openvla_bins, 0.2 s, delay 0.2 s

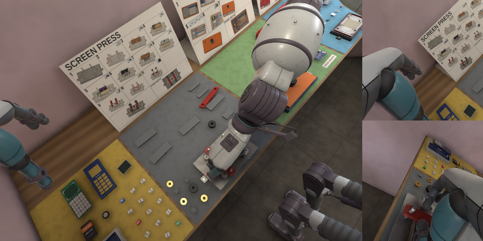R 134 142 599, 9 48 87, -78 58 -24, 13, tips 24 35 134, 26 80 136, 9 55 86. L -280 55 371, 10 47 88, 43 77 -47, 119, tips 21 14 152, 30 -130 154, 6 -130 154. Camera 648, -10 -47 -88

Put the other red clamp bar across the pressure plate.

126 119 118 130 134 136 30 128 127 128 128 129 128 128 128 128 128 128 128 128 128 128 255 128 128 128 128 128 128 128 128 128
